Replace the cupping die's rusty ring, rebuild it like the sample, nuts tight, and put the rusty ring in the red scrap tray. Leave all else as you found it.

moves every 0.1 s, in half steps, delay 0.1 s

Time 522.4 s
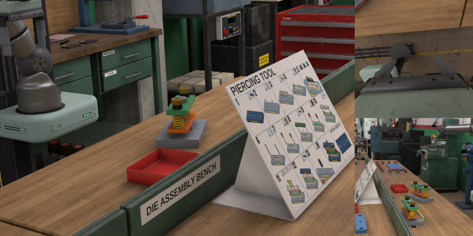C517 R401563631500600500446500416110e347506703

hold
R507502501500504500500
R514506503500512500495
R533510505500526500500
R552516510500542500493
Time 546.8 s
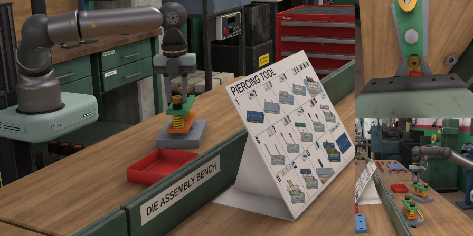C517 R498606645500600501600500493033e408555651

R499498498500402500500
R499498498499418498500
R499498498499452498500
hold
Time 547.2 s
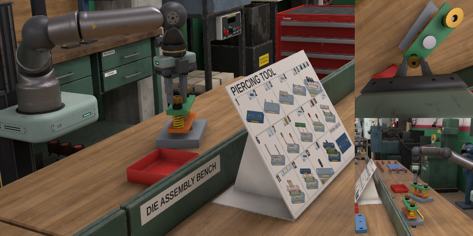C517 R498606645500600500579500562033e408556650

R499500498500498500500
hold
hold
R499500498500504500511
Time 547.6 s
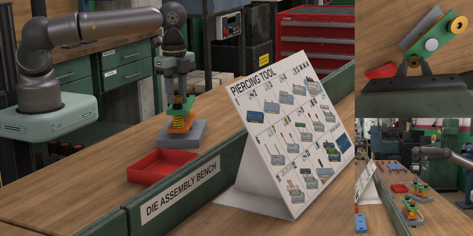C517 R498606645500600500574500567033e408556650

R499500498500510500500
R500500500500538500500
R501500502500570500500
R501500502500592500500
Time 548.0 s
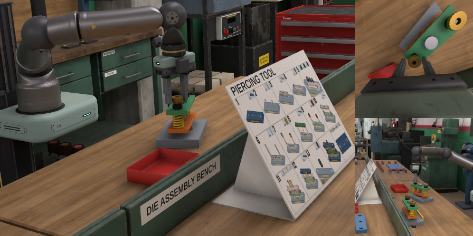C517 R497606644500600500582500557044e407555651

R500500500500604500500
R501500502500608500500
R500500500500608500500
R500500500500608500500e502482510
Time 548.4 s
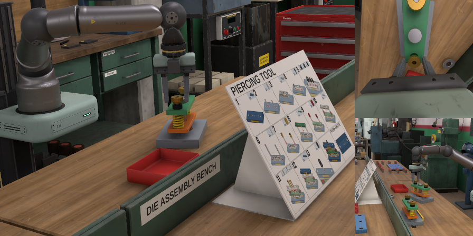C517 R498606645500600500599500484044e407550653

R500498500501610502500
R502500499500610500500
R500500500500608500500
R498500501500608500500
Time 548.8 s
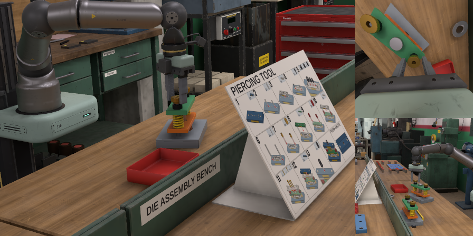C517 R498606645500600500554500416044e408545656

R500500500500610500500
R500500500500610500500
R500500500500608500500
R500498500500608500500
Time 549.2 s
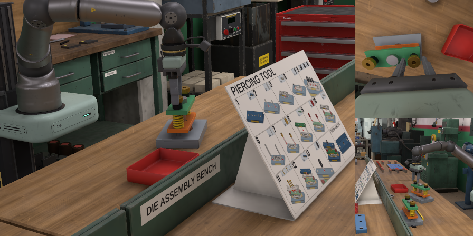C517 R498606645500600500474500403044e409539660

R500498500500610500500
R500500500500610500500
R500500500500608500500
R499500498500608500500
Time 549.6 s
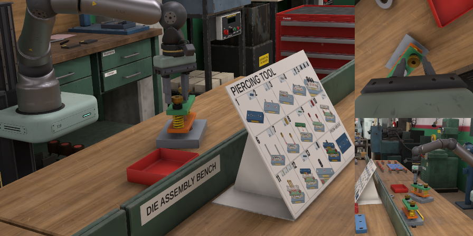C517 R498606645500600500411500455044e410534664

R500500500500610500500e505488511
R500500500500608500500
R499500498500608500500e501498502
R501500502500610500500e498504496
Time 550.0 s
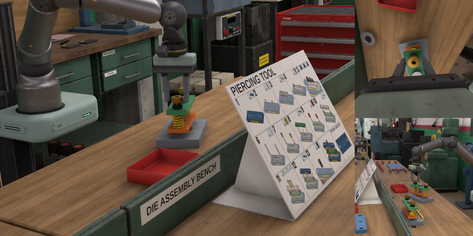C517 R497606645500600500407500536044e412530668

R500500500500608500500e498500501
R500500500500596500500
R500500500500580500476
R500500500500546500500
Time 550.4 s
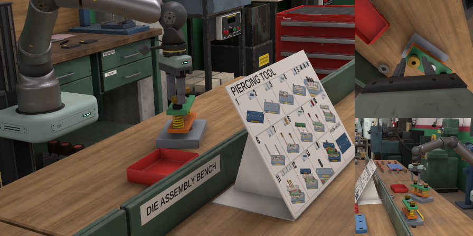C517 R498606645500600500461500592044e412530668

R500500500500506500500
R500500500500466500500
R500500500500432500500
R500500500500408500500
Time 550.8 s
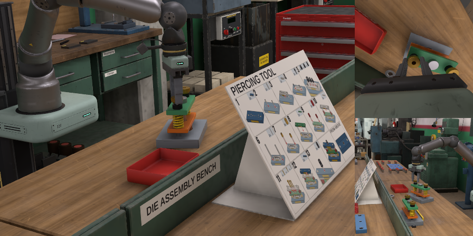C517 R498606645500600500469500595033e413529669

R500500500500396500500
R500500500500394500500
R500500500500392500500
R500500500502392499500
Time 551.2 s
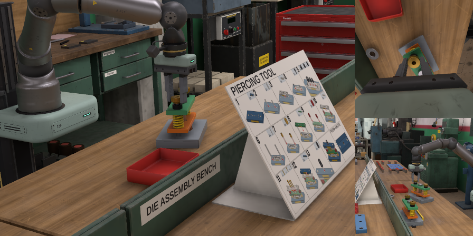C517 R498606645500600500412500548033e411534664

R500500500502392499500
R498500501500392500500
R498500501500392500500
R498500501502394499500
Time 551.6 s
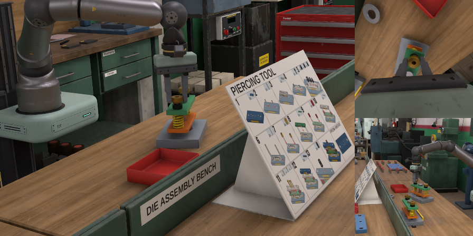C517 R498606645500600500405500468033e409540659

R498500501502394499500
R498500501500392500500
R498500501500392500500
R498500501502392499500
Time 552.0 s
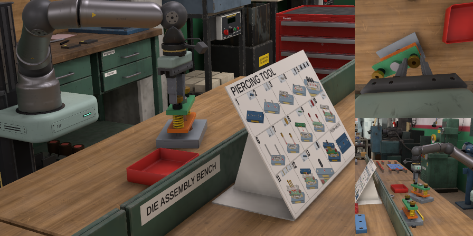C517 R498606645500600500459500409033e408545656

R498500501500392500500
R497500499500392500500
R497500499500392500500
R497500499500392500500
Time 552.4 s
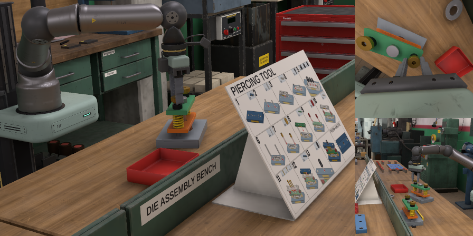C517 R498606645500600500540500408033e407550653

R497500499500392500500
R497500499500392500500
R497500499500392500500e504502498
R499500498500394500500
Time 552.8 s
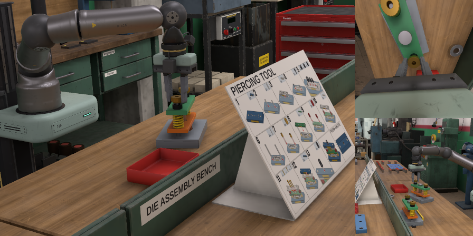C517 R498606645500600500595500468033e408555651

R500500500500394500500e503494503
R500500500500392500500
R500500500500394500500
R500500500500404500500
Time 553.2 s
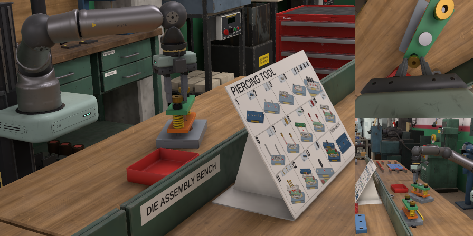C517 R498606645500600500588500547033e408555651

R500498500500418500500e500500500
R500496500500452500500e498486505
R500494500
R500496500500498500500e498488505
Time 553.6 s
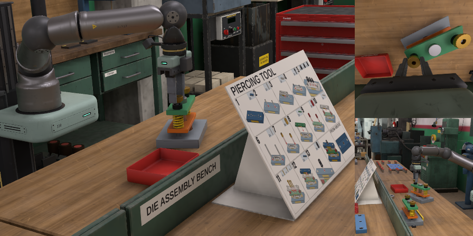C517 R498605645500600500548500588033e408555651

R500498500
hold
hold
R500488500500504500500
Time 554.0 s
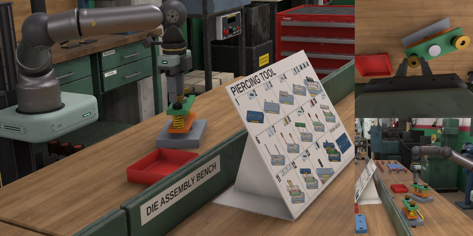C517 R498605645500600500547500588033e408554651

R500478500500510500500
R496476502500524500500
R490478502500542500500
R473484503500564500500
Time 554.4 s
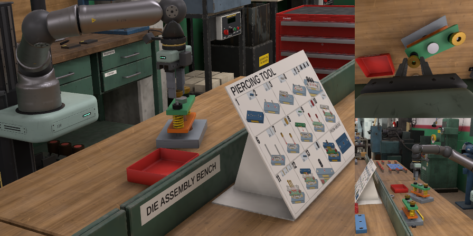C517 R497601645500600500555500583033e408551652

R457492506500580500500
R448504505500590500500
R448516505500598500500
R452530506500602500500
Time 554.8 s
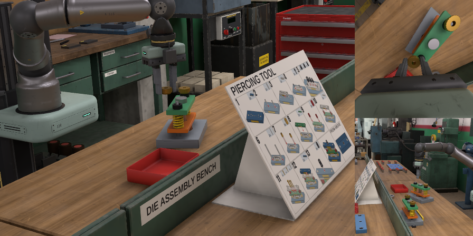C517 R489600646500600500592500539033e399544653

R459542507500602500500
R465550504501602502500
R467554504503602501500
R469556505500602500500
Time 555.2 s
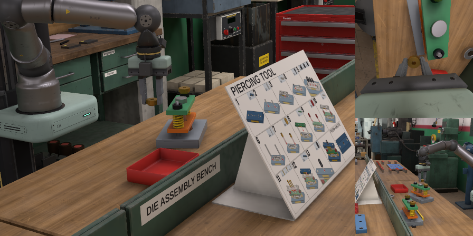C517 R480609647500600500593500463033e390538656

R467556506500602500500
R469556505500600500500
R469554503500598500500
R473548503500588500500
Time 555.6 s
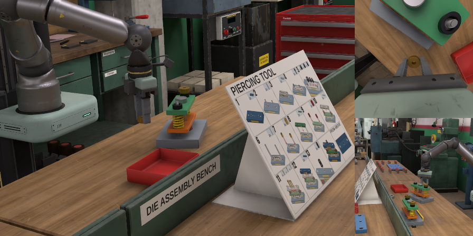C517 R473622648500600500540500408033e388533659

R477538503500572500500
R484530503500552500500
R490524502500534500500
R494520501500520500500
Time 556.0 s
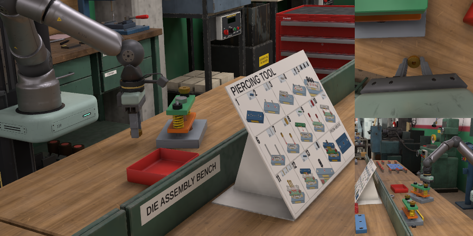C517 R467631649500600500485500401033e388530661

R496520500500510500500
R498520501500506500500
R500516500
R500508500
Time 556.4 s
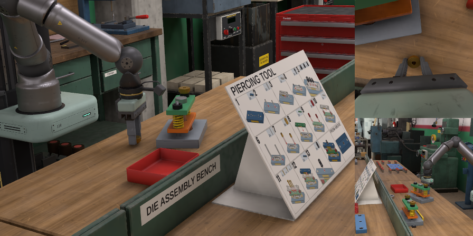C517 R466636649500600500474500403033e389531660

R500502500
hold
hold
R500500500500500500519
hold
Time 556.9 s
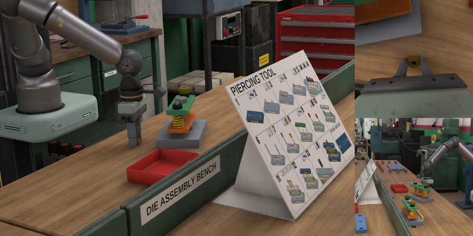C517 R466637649500600500474500403033e390531660

hold
hold
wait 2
R500488500
R501476502500504500500
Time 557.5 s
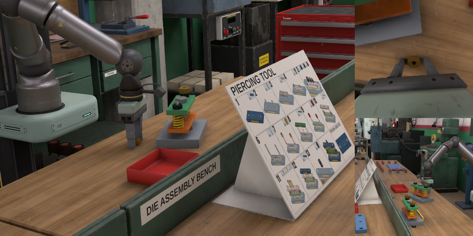C517 R466637649500600500474500403052e390531660

R505466507500518500500
R513460514500536500500
R521452523500556500500
R526448530500574500500
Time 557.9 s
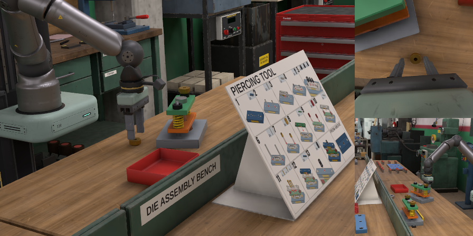C517 R468630650500600500460500408052e390527664

R530444535500588500500
R532440538503596501503
R535436539502600499500
R534438538500600500500
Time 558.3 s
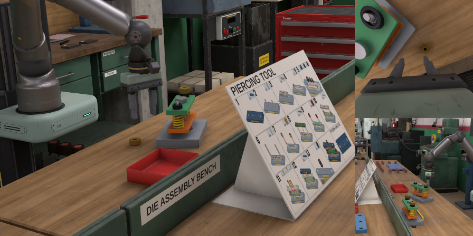C517 R474617658500600500413500451055e395518675

R535442539500598500500e519478540
R539448540500598500500e518490521
R546462541500598500500e527498512
R554474544500600500500e534508503
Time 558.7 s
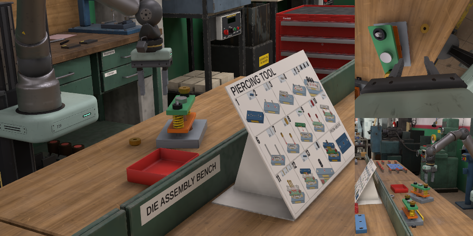C517 R482604667500600500403500524055e400512684

R559488540500598500500e541518493
R561498530500594500500
R556502517500582500500e548518501
R546500506500564500500e536522493
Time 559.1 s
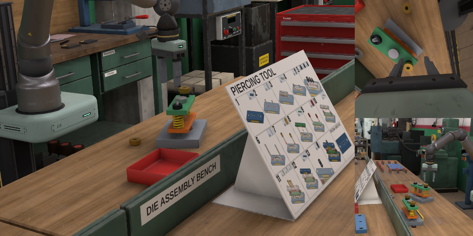C517 R495601675500600500445500584055e410514685

R529500496500544500500
R517500495499526498500
R507500497499512498500
R503500497
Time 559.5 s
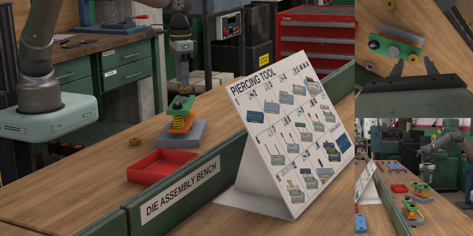C517 R502601676500600500479500598055e416518684

hold
hold
hold
R503514501500500500494
R503526501500500500489
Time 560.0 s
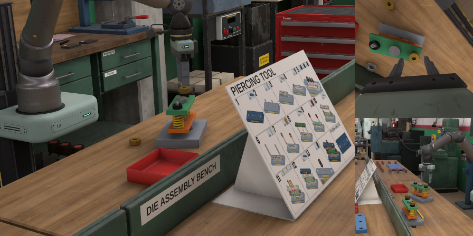C517 R503601675500600500480500598055e416518684

R503530501
R501526502
R501516502
R500506500
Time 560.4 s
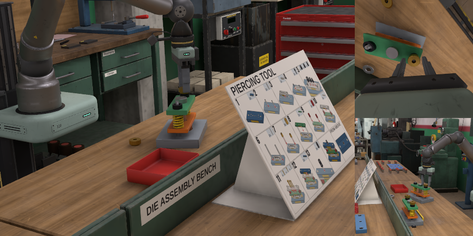C517 R503607675500600500480500598044e418520682

hold
hold
R500500500500498500476
R500500500500490500500
